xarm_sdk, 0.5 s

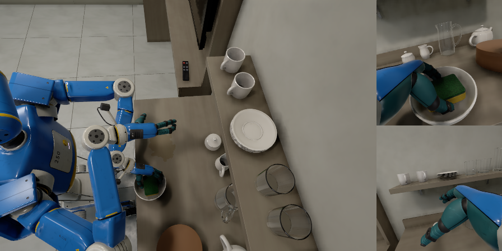R 537 -24 410, 53 61 -58, 83 -51 22, 96, tips 15 -12 123, 21 106 124, 4 106 125. L 466 -173 49, 16 -51 -84, -99 -7 -14, 74, tips 15 -2 124, 21 -91 125, 5 -91 125. Base. Camera 511 -365 1067, 17 41 -90, 97 -21 9
right.set_servo_cartesian([537.4, -23.9, 410.1, 159.7, -51.5, 74.5])
right.set_gripper_position(850)
right.move_thumb(15.0, -12.0, 123.1)
right.move_index(21.2, 105.6, 124.3)
right.move_middle(4.0, 106.3, 125.3)
left.set_servo_cartesian([466.3, -173.5, 49.3, -170.5, -31.1, -90.9])
left.set_gripper_position(656)
left.move_thumb(14.8, -2.0, 123.9)
left.move_index(21.3, -91.4, 125.1)
left.move_middle(4.6, -90.8, 124.9)
base.move(0.0, 0.0, 0.0)

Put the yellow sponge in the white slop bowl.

right.set_servo_cartesian([537.7, -23.8, 409.9, 159.7, -51.4, 74.5])
left.set_servo_cartesian([463.8, -165.3, 84.8, -170.5, -31.2, -90.9])
left.set_gripper_position(647)
left.move_thumb(14.8, -3.0, 123.9)
left.move_index(21.3, -90.4, 125.5)
left.move_middle(4.4, -90.3, 125.6)
